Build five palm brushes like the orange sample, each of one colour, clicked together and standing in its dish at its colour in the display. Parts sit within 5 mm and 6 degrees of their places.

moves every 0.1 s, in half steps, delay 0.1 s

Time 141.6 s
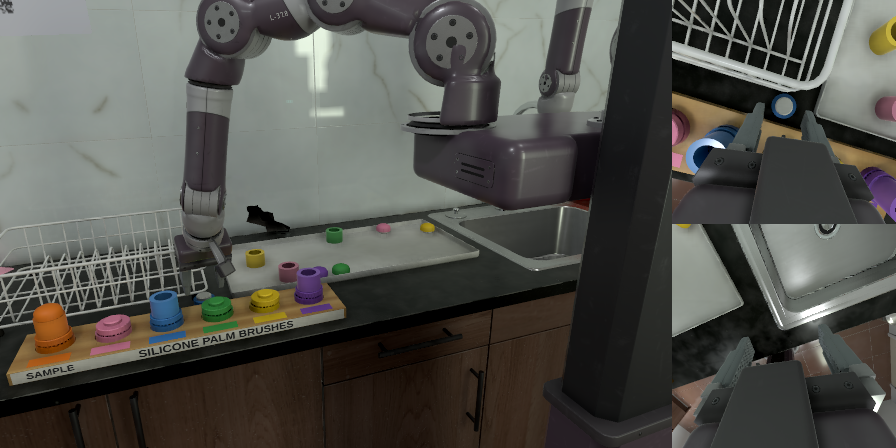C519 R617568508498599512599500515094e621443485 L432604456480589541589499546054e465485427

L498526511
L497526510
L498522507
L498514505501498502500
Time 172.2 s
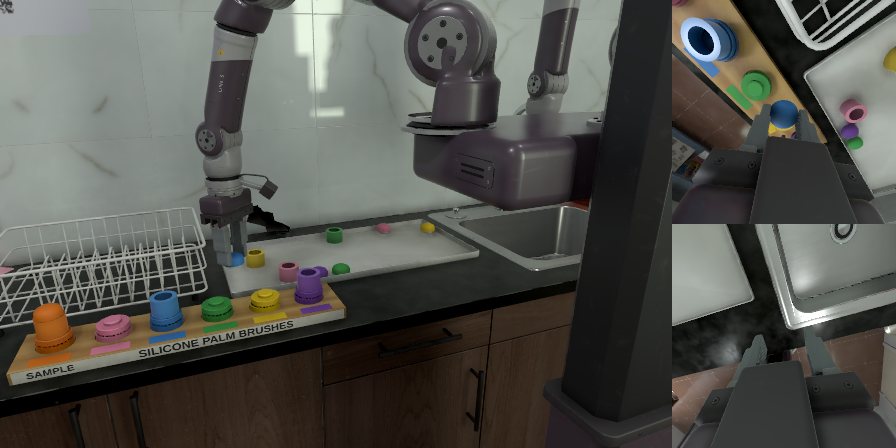C519 R610569507497599512597500524056e616443486 L446587450501600501541499591037e474467437

L405484449498478501500
L406484450498482501500
L410488455499484503500
L420494460501486502500
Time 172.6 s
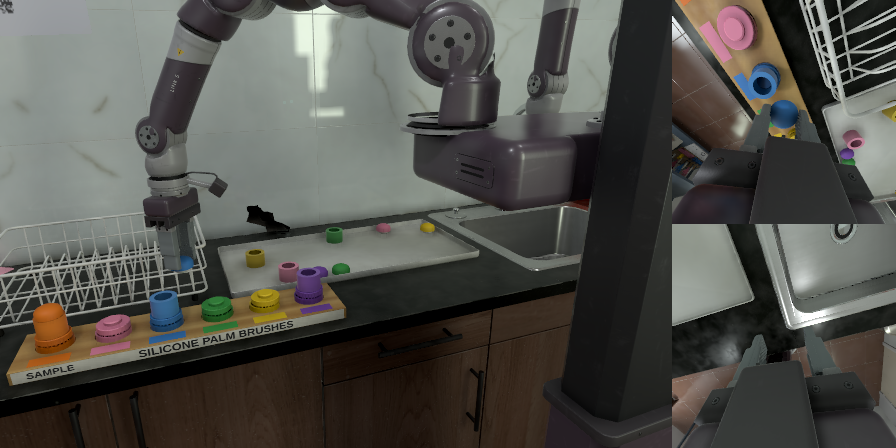C519 R610569507497599512597500524056e616443486 L425584439501600500526500596037e467472428

L450506473501492502500
L478516486
L494512496499498503500
L500506500
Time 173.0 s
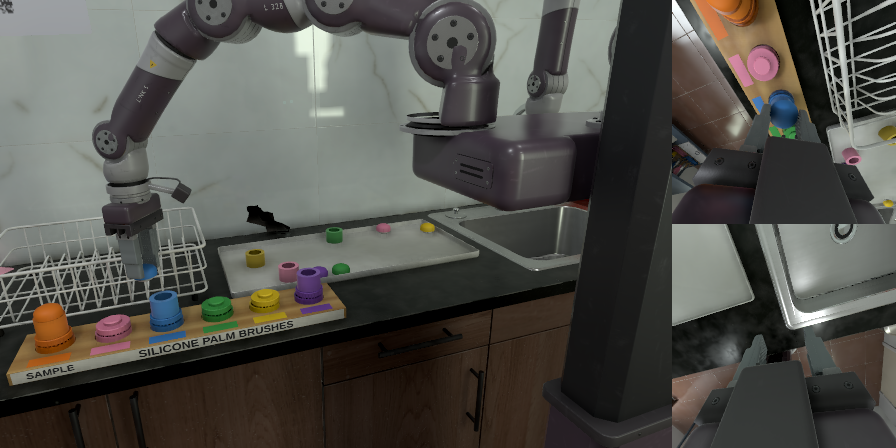C519 R609569507497599512597500524056e616443486 L413586434501600500520500598037e463480423

hold
hold
hold
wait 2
L506498498
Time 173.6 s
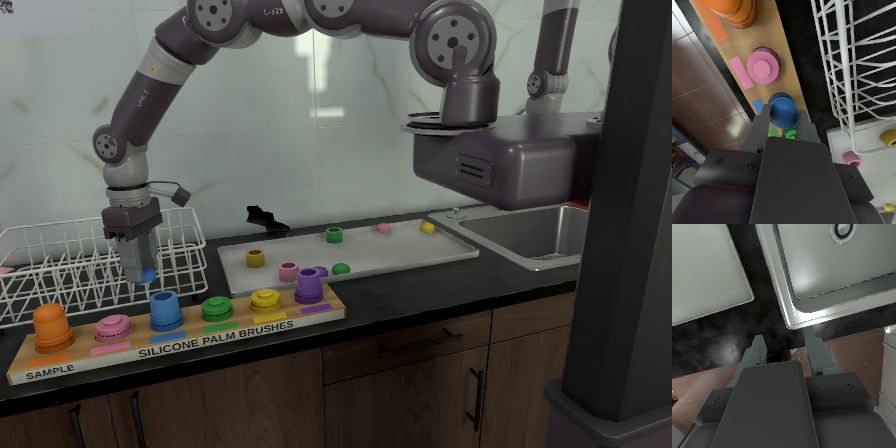C519 R610569507497599512597500524056e616443486 L413587434500600500519500598037e463481423

hold
L504496499
hold
hold
L512500498
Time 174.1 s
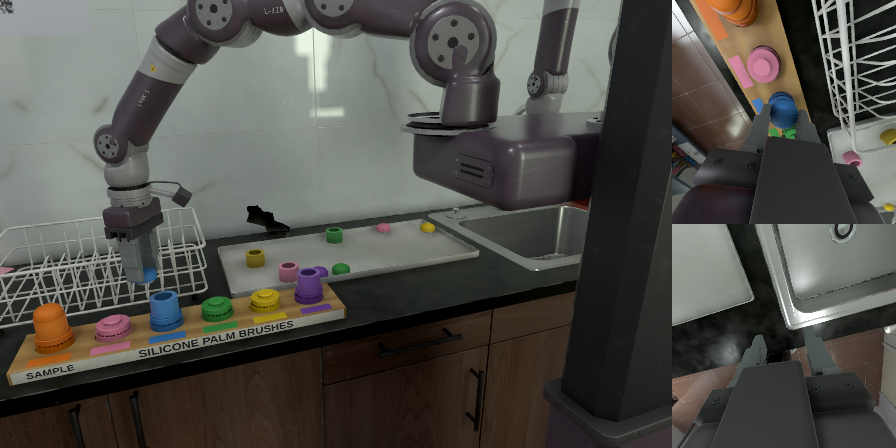C519 R610569507497599512597500524056e616443486 L413587434500600500519500598037e463481423

L522502496
L530504496
L534508494
L528510494500502500500
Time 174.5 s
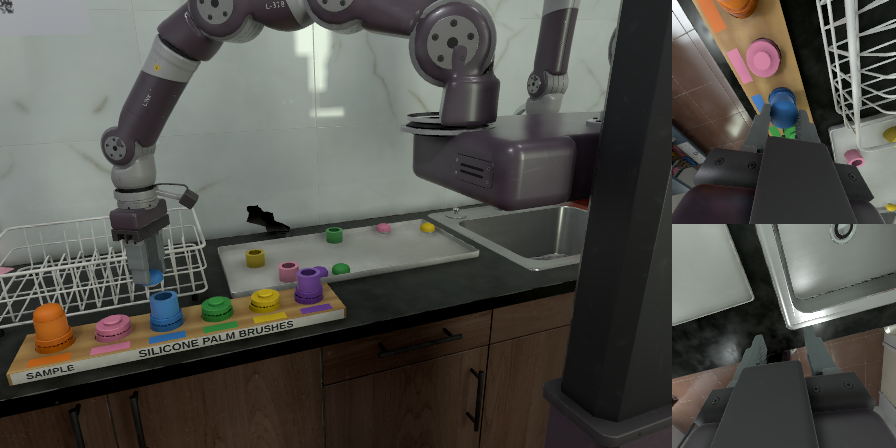C519 R610569507497599512597500524056e616443486 L417588433500600500519500598037e464479423

L518514496
L509518497
L504520499
L502516499
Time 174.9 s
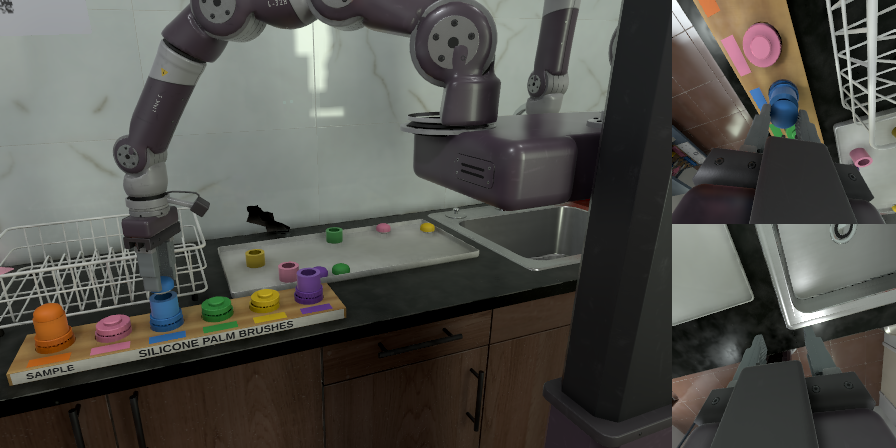C519 R610569507497599512597500524056e616443486 L421592432500600500520500598037e464480423

L504514499
L504514499
L504516499
L504520499
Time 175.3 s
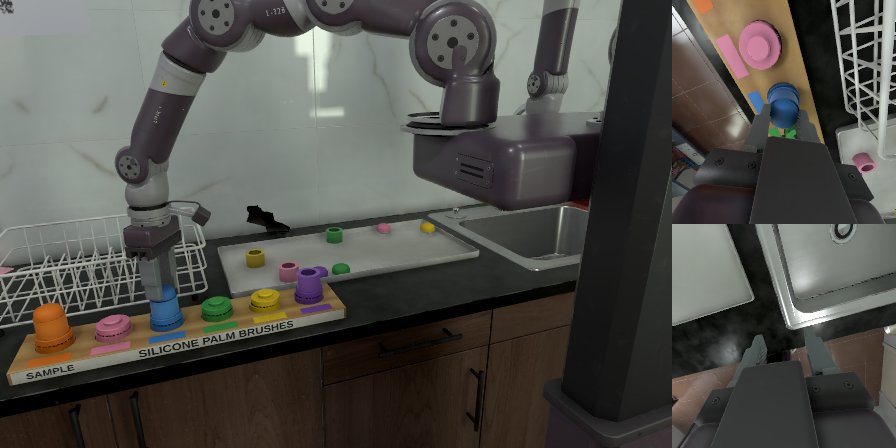C519 R610569507497599512597500524056e616443486 L421595433500600500520500598037e463483424

L504524499
L504526499
hold
hold
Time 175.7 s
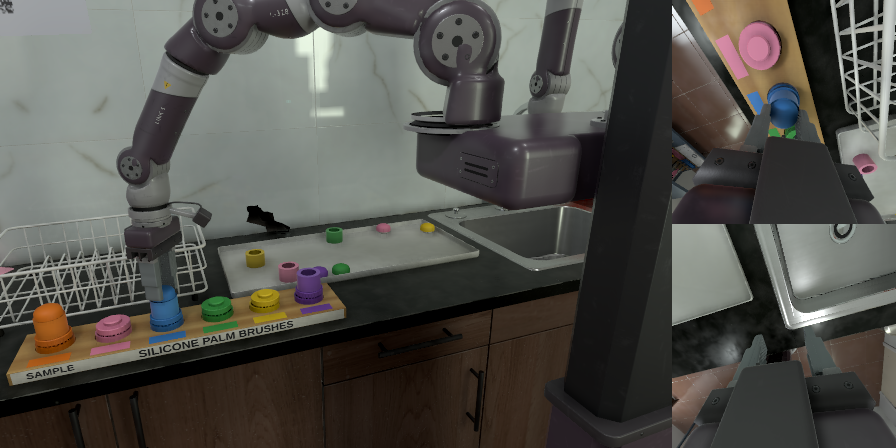C519 R611569507497599512597500524056e616443486 L421595433499600500520500598037e463484424

L504516499
L504508499
L504506499
L504506499501500497517
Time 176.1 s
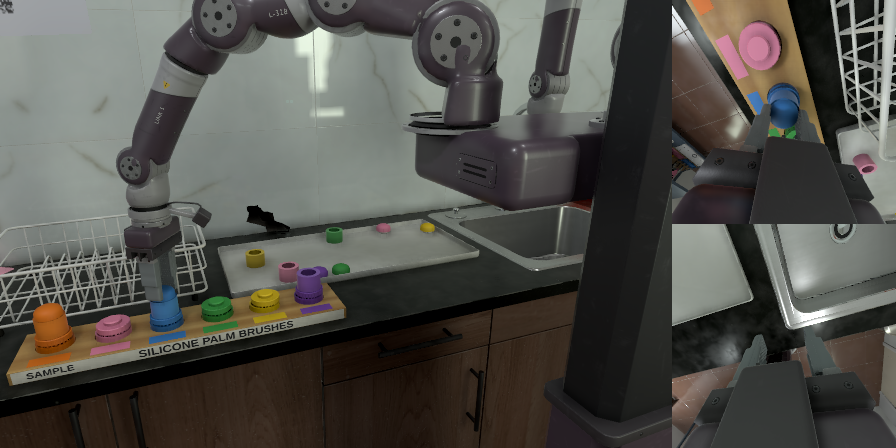C519 R610569507497599512597500524056e616443486 L421595433499600500520500598037e463483424

hold
hold
hold
L504492499
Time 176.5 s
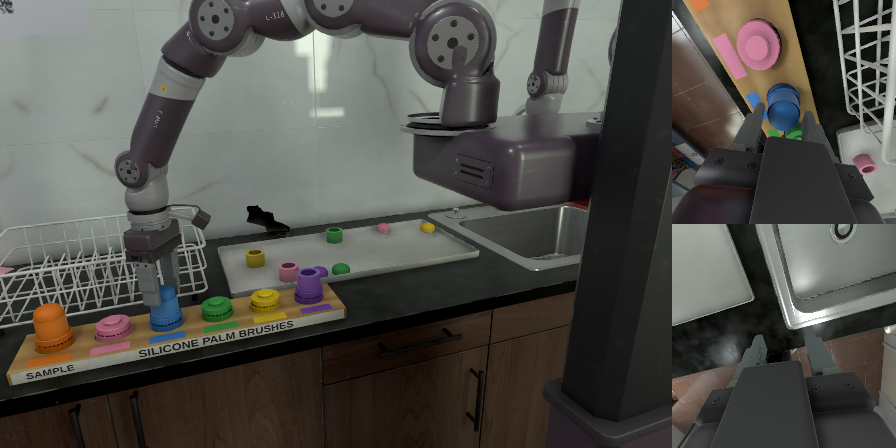C519 R609569507497599512597500524056e616443486 L421597433501600500520500598054e463484423

L506476500
L510458505501502502500
L537460527499508503500
L565472551499516504500
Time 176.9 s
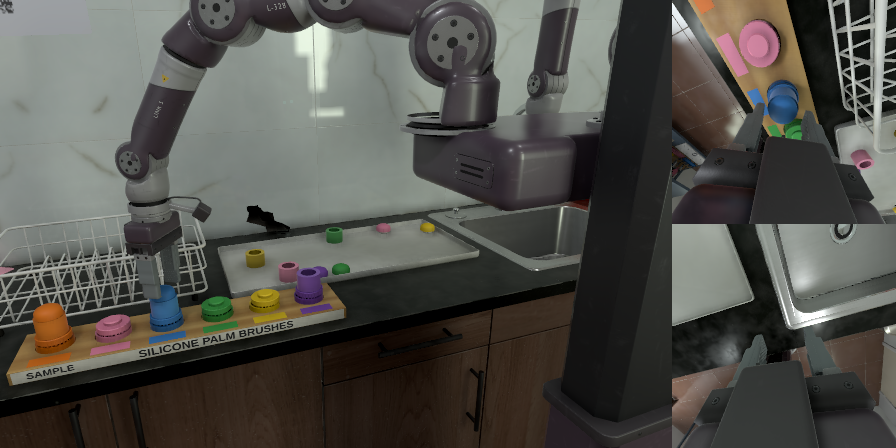C519 R610569507497599512597500524056e616443486 L421592433500600501521499598054e464479424

L580486563502520506500
L585498566502522506500
L583506568504526505500
L582508571504528505500
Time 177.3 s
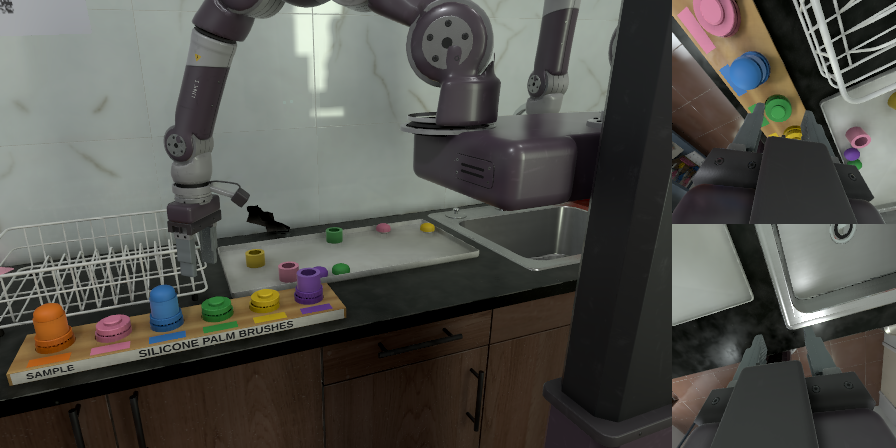C519 R610569508497599512597500524056e616443486 L439589448495600501537500593054e473469436

L579506574504528505500
L578506576504528505503
L577506579504530505500
L574506584506532504500
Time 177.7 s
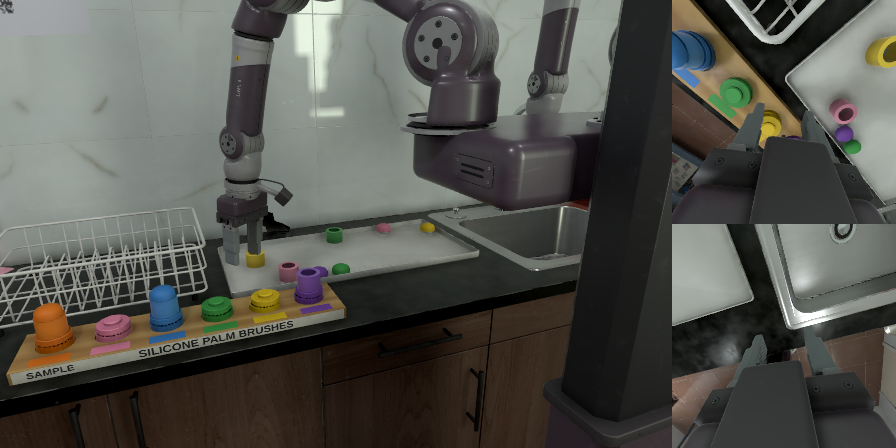C519 R610569507497599512597500524056e616443486 L454590462492600505553500585057e480467446

L571506587506532504500
L567504589506532504500
L562504593506530506500
L557506596506528504503
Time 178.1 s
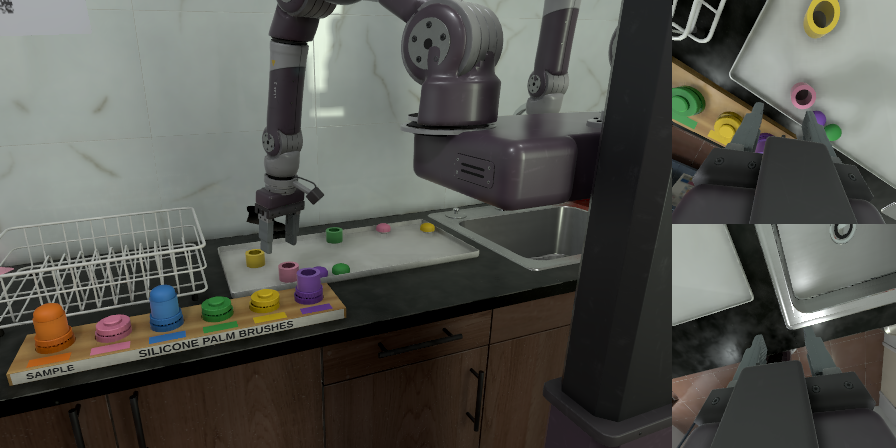C519 R610569508497599512597500524056e616443486 L469592481490599510572500569057e490468458

L553506602506526504500
L551504603508526504500
L549504602508524504500
L545506603508522504500
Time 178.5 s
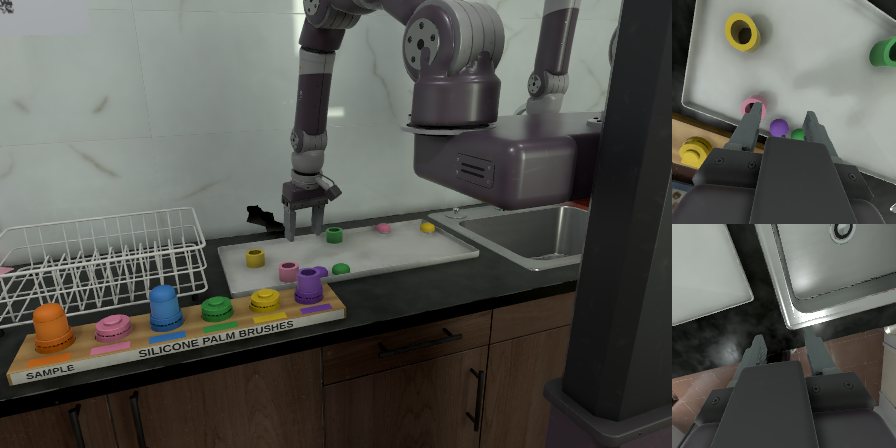C519 R610569508497599512597500524056e616443486 L482594505489598517586500551060e503474471

L541506604508520504500
L537504606509518501500
L535504606509516501500
L533504605509516501500
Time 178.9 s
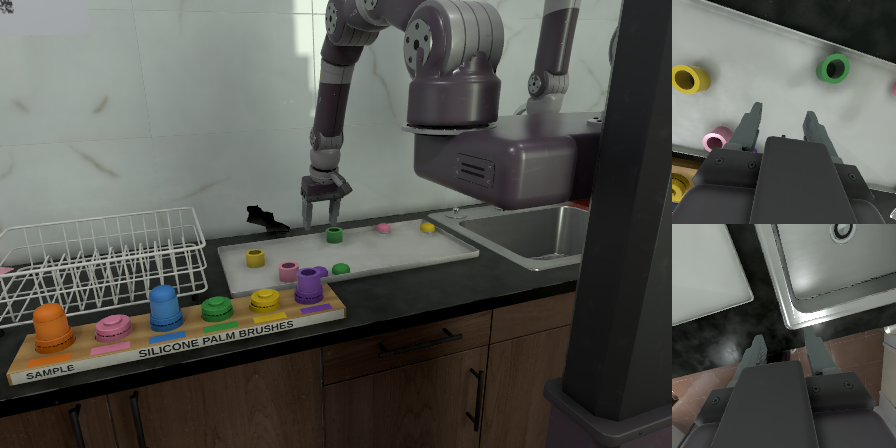C519 R610569508497599512597500524056e616443486 L489595525490597523592500540060e509480477

L529506600507514502500
L524510587507510502500
L516516556507506502500
L506518523
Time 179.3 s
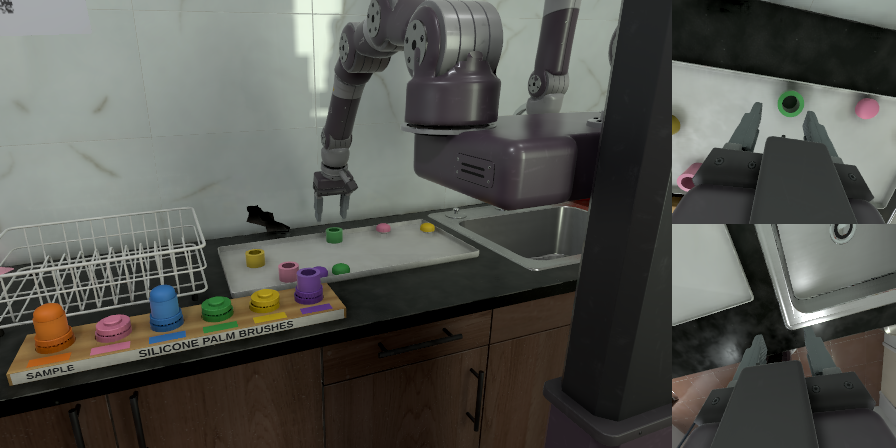C519 R610569508497599512597500524056e616443486 L496598548491596528595500530060e516495483

L502514506
L500508500
L500502500
hold
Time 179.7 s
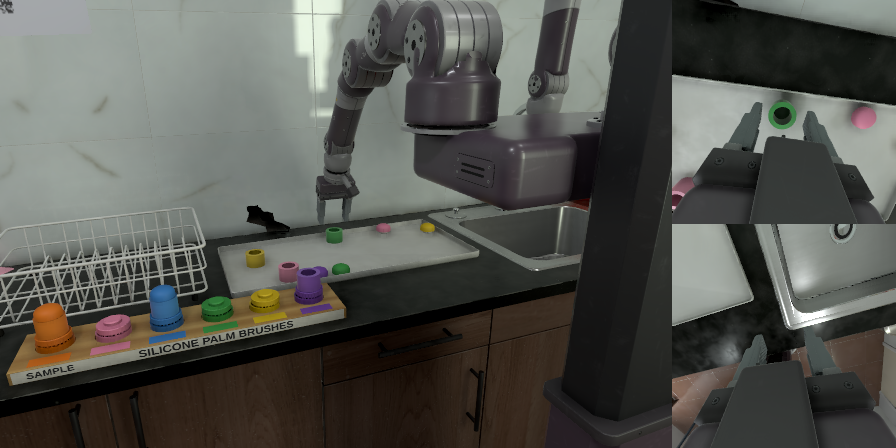C519 R610569507497599512597500524056e616443486 L496601550491595529596500529060e516498484

hold
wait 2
L499498496
hold
hold
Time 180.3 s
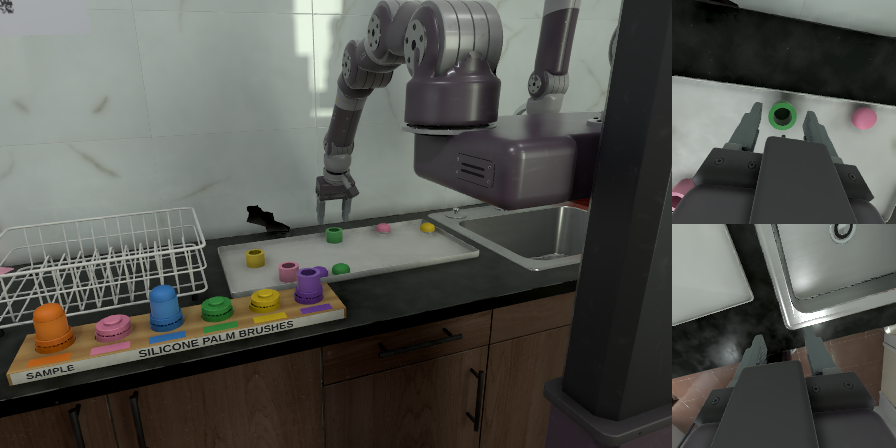C519 R610569508497599512597500524056e616443486 L496601550491595530596500529060e516498484

hold
L501516496
L501532496500502500500
L501538497
L501534497
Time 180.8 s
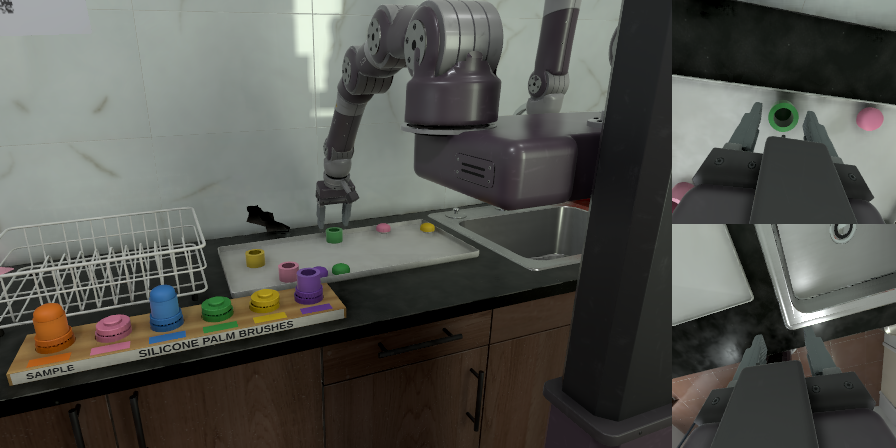C519 R610569508497599512597500524056e616443486 L496605550491595529596500529060e516502483

L501522497
L499508498
hold
L501498497
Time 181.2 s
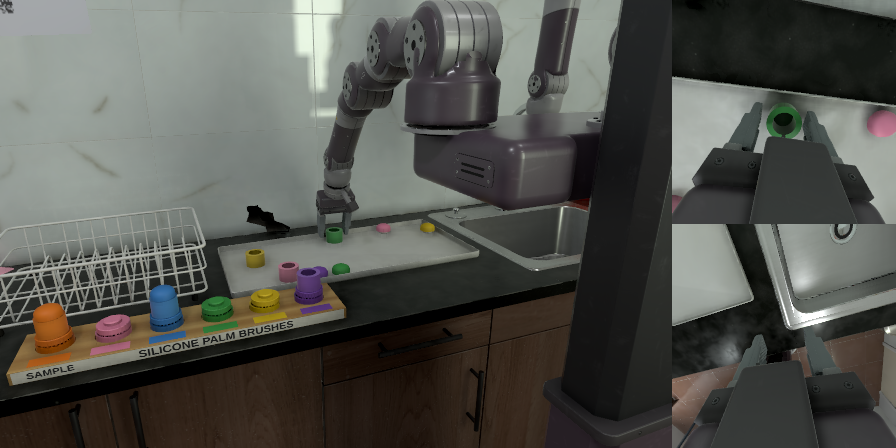C519 R610569508497599512597500524056e616443486 L496610550491595529596500529060e516508483

L501498497500500500471
hold
hold
hold
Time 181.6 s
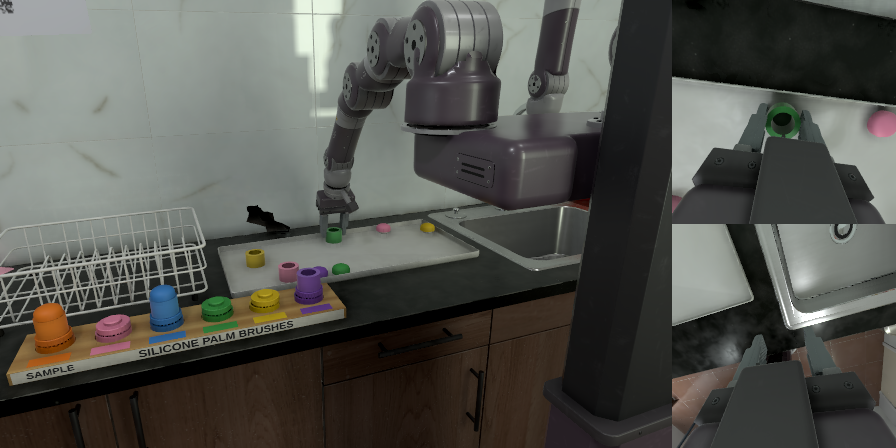C519 R610569508497599512597500524056e616443486 L496610550491595529596500529045e516508483

L501494497
L501478497
L498456494
L492440471500496500500
L483434445500492500500
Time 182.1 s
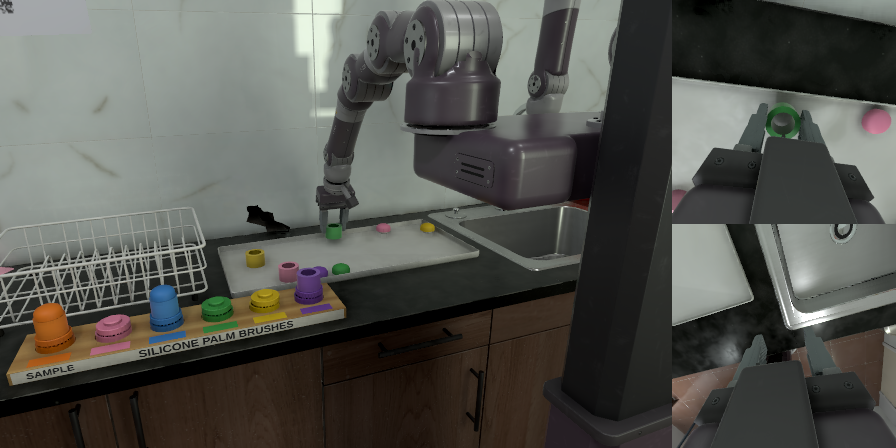C519 R610569508497599512597500524056e616443486 L496604549491595530596500529045e515497483

L471452419498490501500
L466478404497488499500
L462490399497484499500
L460492398498482501500
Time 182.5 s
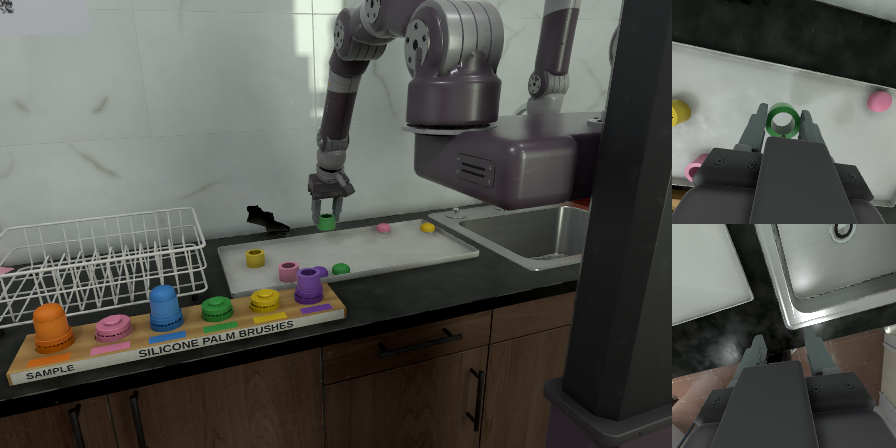C519 R610569507497599512597500524056e616443486 L491596534489595529593500535045e511484479

Re499500498 L457492396498482501500e460460472
L455492397500480500500
L451492398500478500500
L450492399498478501500
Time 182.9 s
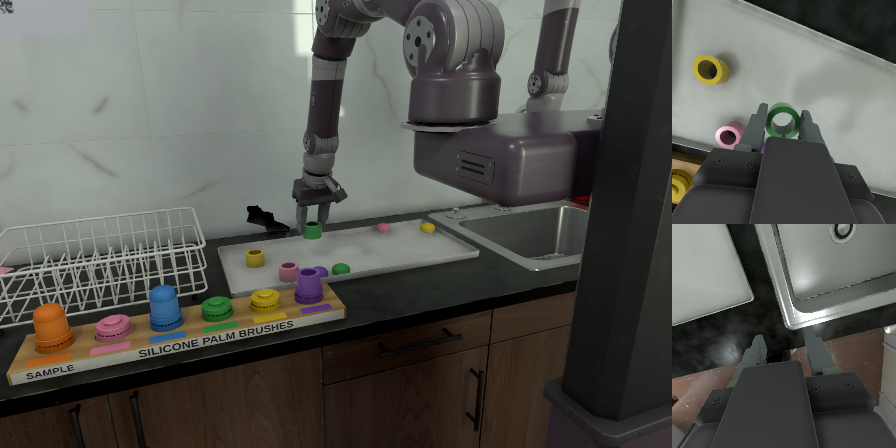C519 R610569508497599512597500524056e616443486 L482594512485595528588500548045e503474472

L446492400498474501500
L444492401498472501500
L443490404500472500500
L441490404500472500500
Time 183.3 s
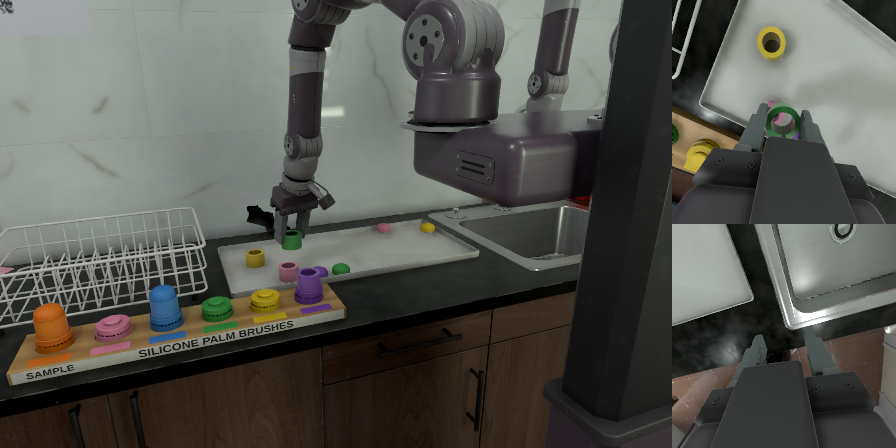C519 R610569507497599512597500524056e616443486 L470592491480595524577500564045e494470462

L439492405498470501500
L438492407498468501500
L435490411498468501500
L433490411498470501500
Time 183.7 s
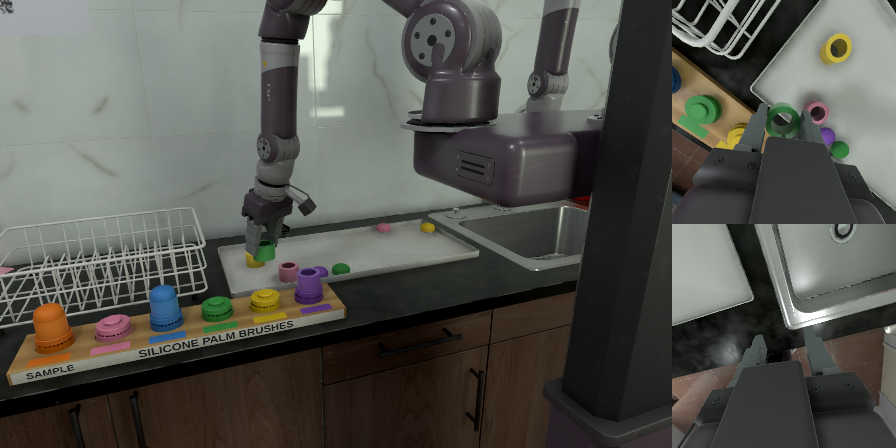C519 R610569507497599512597500524056e616443486 L457590471476595520561499579045e484467450

L433490411498470501500
L433492413498470501500
L436494421499472503500
L443500429499478503500
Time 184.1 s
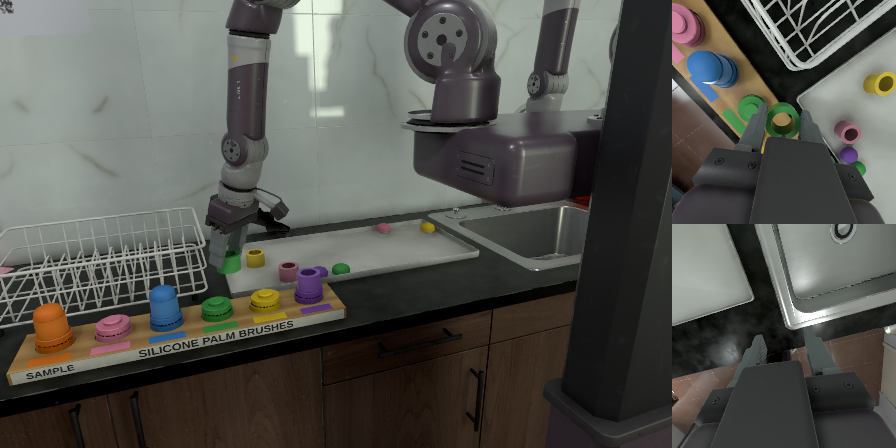C519 R610569507497599512597500524056e616443486 L442589453473595513542499591045e476466437

L464508453500486500500
L486516477500492500500
L497512491
L501506497
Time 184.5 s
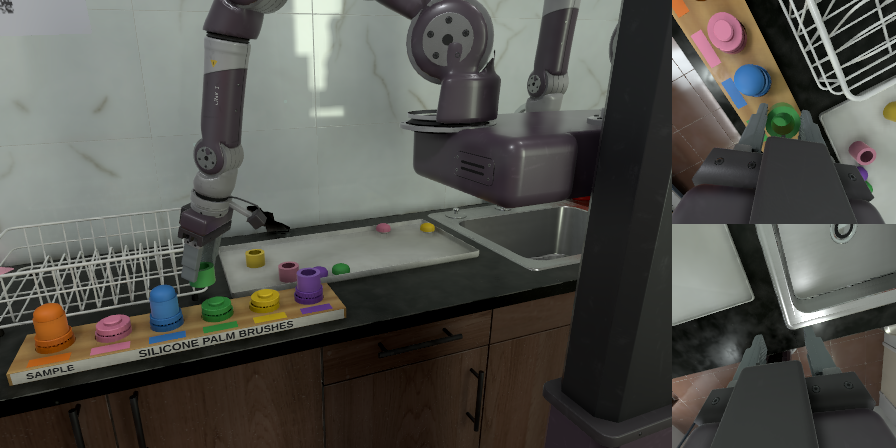C519 R610569507497599512597500524056e616443486 L434591443471595510531500595045e472469430

hold
hold
hold
hold
hold
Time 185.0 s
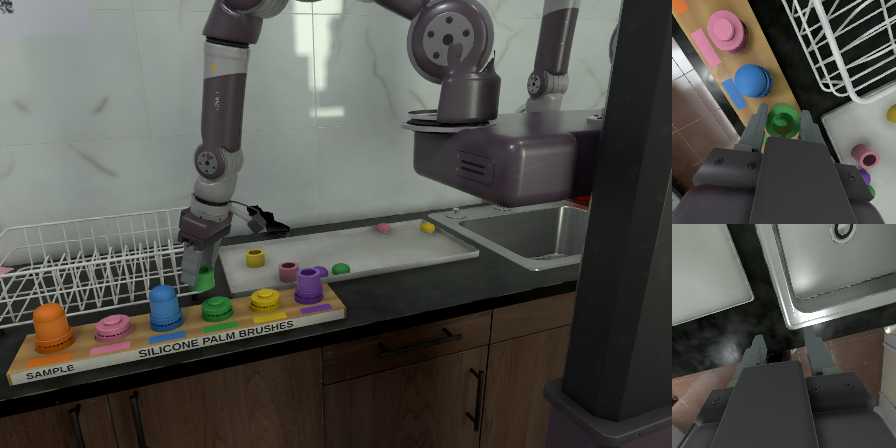C519 R610569507497599512597500524056e616443486 L434592443471595510531500595045e472470430

hold
L504496501
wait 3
L509500497
L519502493
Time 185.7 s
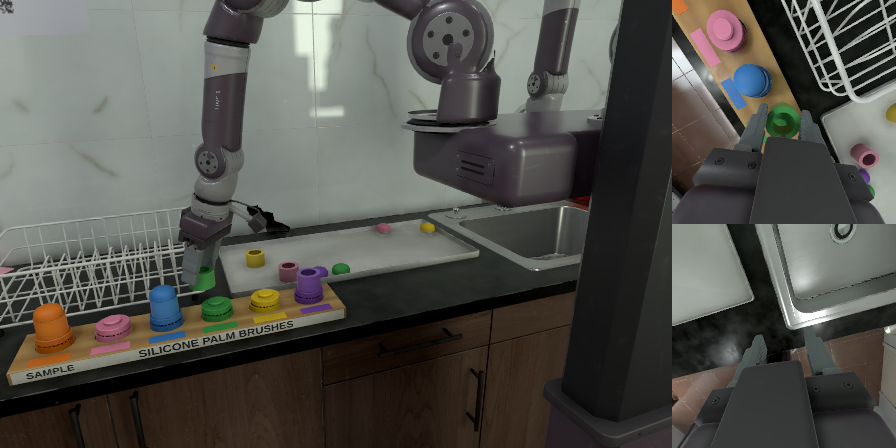C519 R610569507497599512597500524056e616443486 L434592443471595510531500595045e472470430

L525506491500502500500
L527508493
L521512495
L516514497
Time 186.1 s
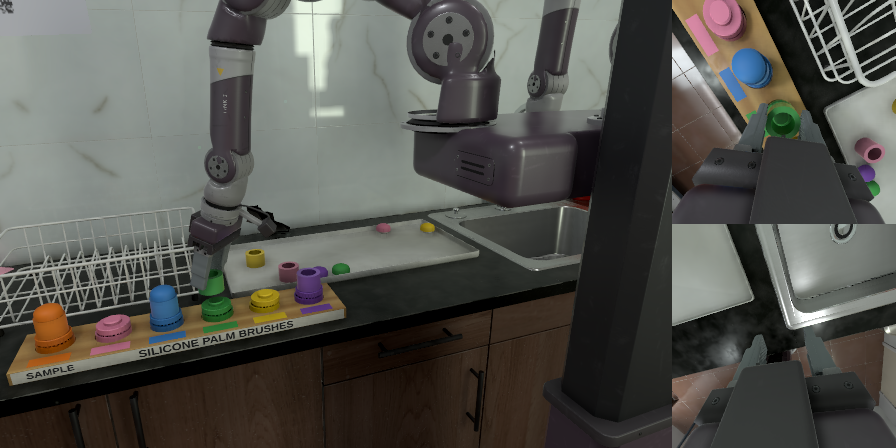C519 R610569507497599512597500524056e616443486 L439594442471595510531500595045e472471430

L509516497
L504518499
L501516497
L503516497
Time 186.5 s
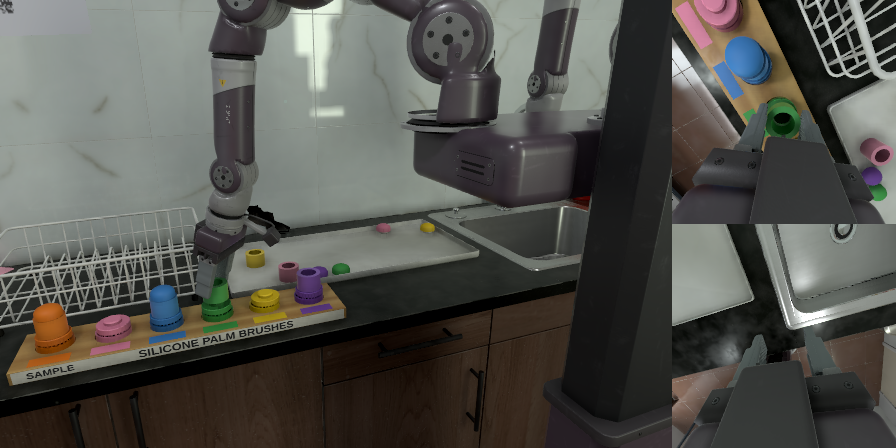C519 R610569508497599512597500524056e616443486 L440598441471595510532500595045e472474430

L504516499
L502516499
L502522499
L502526499
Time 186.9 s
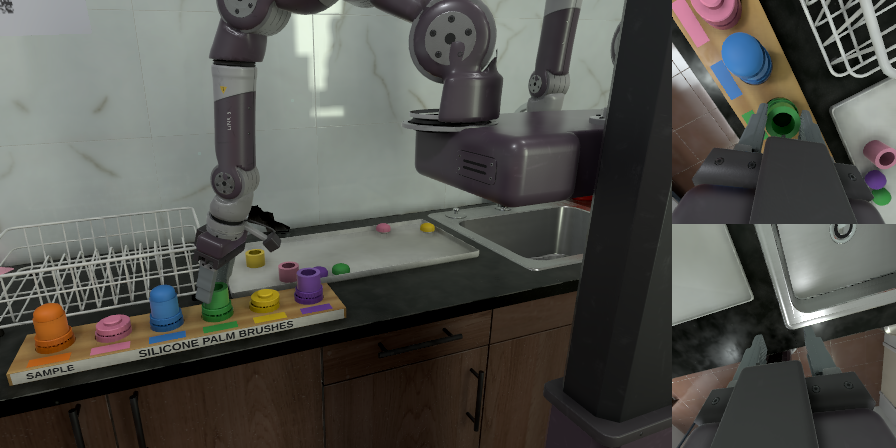C519 R611569507497599512597500524056e616443486 L440600441470595510531500595045e471477431

L502528499
hold
hold
L504514499
L504506499
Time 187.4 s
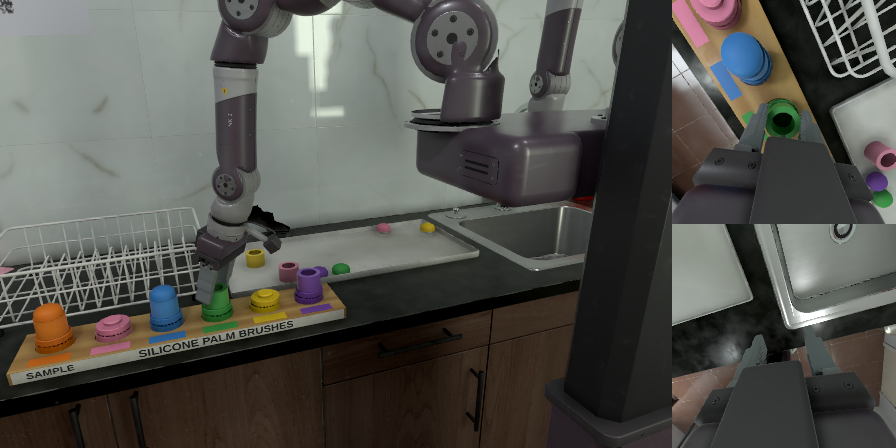C519 R611569507497599512597500524056e616443486 L440600441470595510532500595045e471478431

L504504499
L504504499499500498514
hold
hold
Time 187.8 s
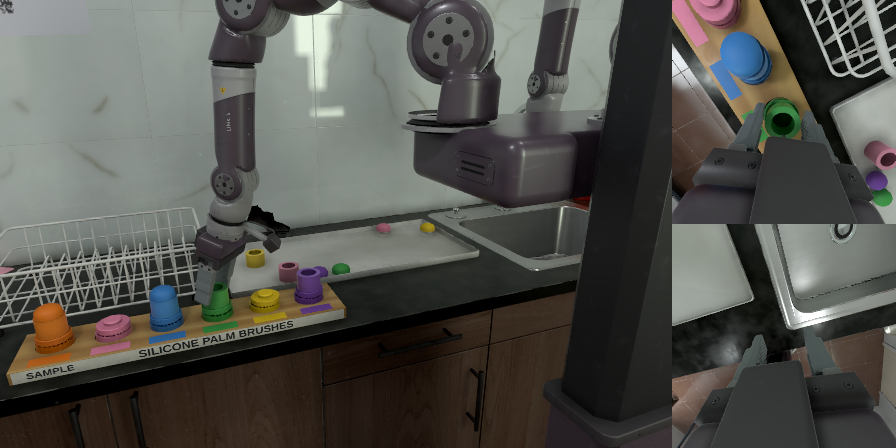C519 R610569507497599512597500524056e616443486 L440601441471595510532500595059e471477431

hold
L502494499
L504476499
L508454504500502500500
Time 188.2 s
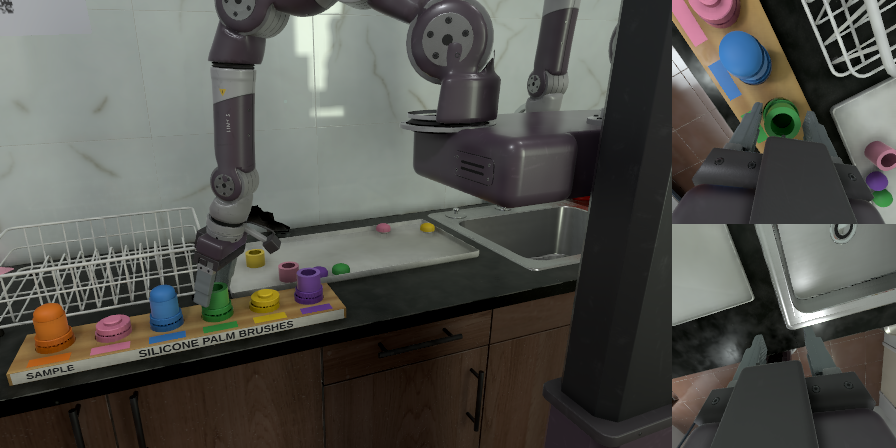C519 R610569508497599512597500524056e616443486 L440600441471595510532500595059e471477431

L523446530499510498500
L540450560499520496500
L554466581499526496500
L562486591498530494500
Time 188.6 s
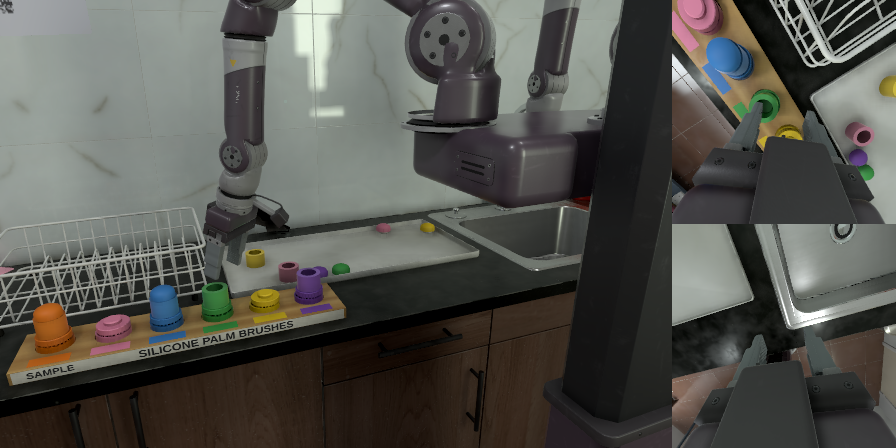C519 R610569507497599512597500524056e616443486 L446590450473596512541500591059e476467435

L563500594498532494500
L561508595498532494500
L562518593498532494500
L561526589498530494500
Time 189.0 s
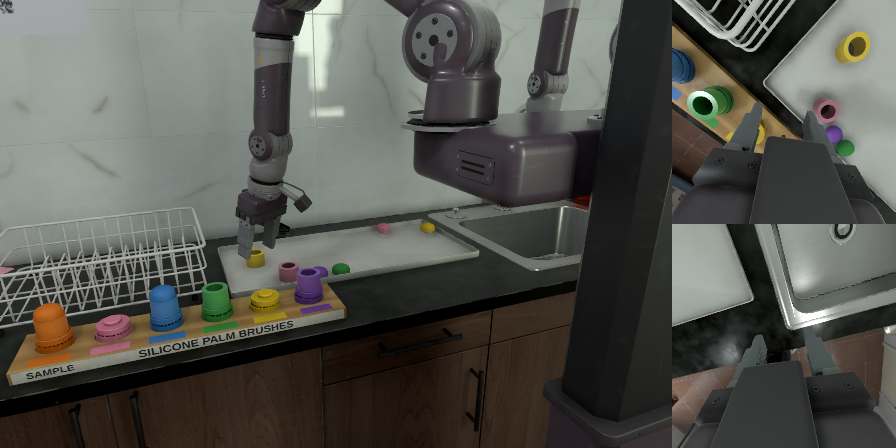C519 R610569508497599512597500524056e616443486 L459590471480597515561500579059e484466449

L556532582497526497500
L550536569497524497500
L532534544499516498500
L516526520
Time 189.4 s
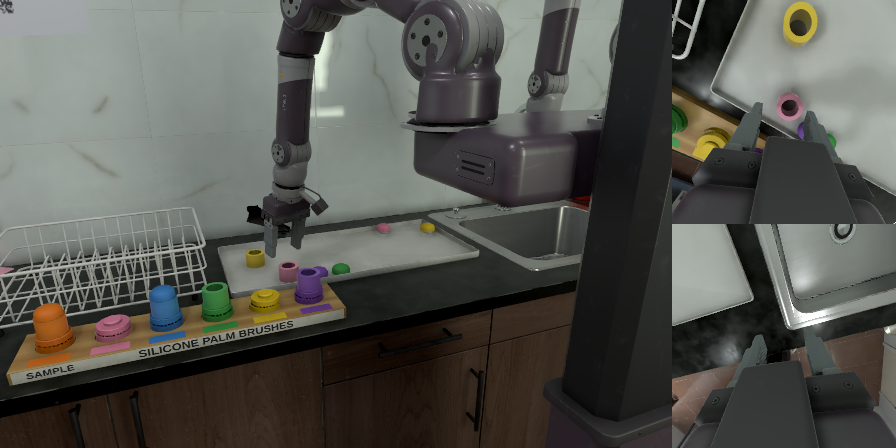C519 R610569508497599512597500524056e616443486 L470598487486598515575500566059e491473461

L506516506
L503508501
L502504499
hold
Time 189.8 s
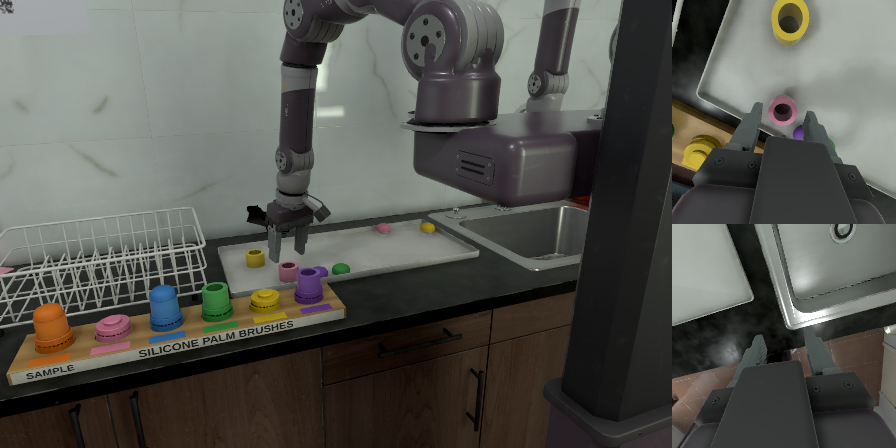C519 R610569507497599512597500524056e616443486 L471601488486598516576500565059e492478463

hold
hold
L500514500
L498530501500502500500
L498538501
